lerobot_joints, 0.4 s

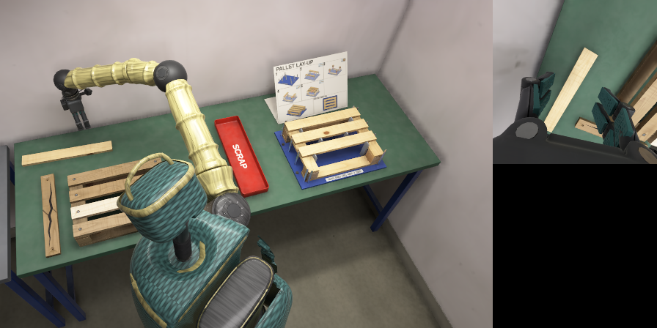R joints 115 30 42 70 -55 -68 -41, 927 -307 200, -1 0 -100, -90 44 1, 77. Torso joints 723. Base. Camera -277 296 1568, 29 -51 -81, -81 -58 7
{"j1.pos": 115.2, "j2.pos": 29.7, "j3.pos": 41.6, "j4.pos": 69.8, "j5.pos": -55.0, "j6.pos": -68.3, "j7.pos": -40.5, "grip.pos": 69, "t1.pos": 722.6, "forward.pos": 0.0, "left.pos": 0.0, "turn_left.pos": 0.0}

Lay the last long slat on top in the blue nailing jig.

{"j1.pos": 115.2, "j2.pos": 25.6, "j3.pos": 40.4, "j4.pos": 67.7, "j5.pos": -52.1, "j6.pos": -68.3, "j7.pos": -29.2, "grip.pos": 69, "t1.pos": 722.6, "forward.pos": 0.0, "left.pos": 0.0, "turn_left.pos": 0.0}
